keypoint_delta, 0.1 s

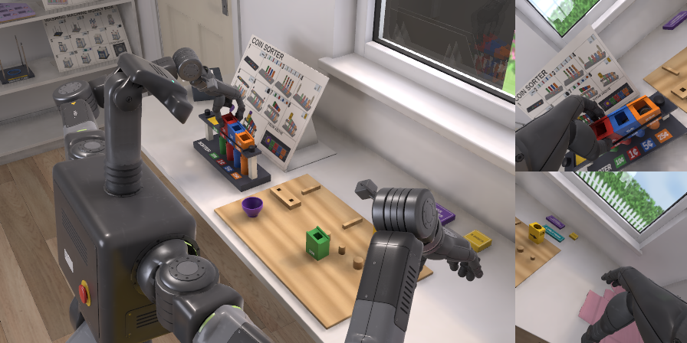R 269 711 740, 0 100 0, 85 0 53, 96, tips 15 -12 123, 21 106 124, 4 106 125, -13 107 122, -28 104 102. L -107 833 1536, 1 100 0, -86 0 -52, 30, tips 15 -24 124, 24 -69 125, 6 -69 125, -10 -43 56, -22 -42 51. Base. Camera 985, -2 55 84, 100 3 0

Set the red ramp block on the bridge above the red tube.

R500500500500500500500500500 L500502500513500507488500492t502484496i499508498m500508497r500500500l500500500 B500500500
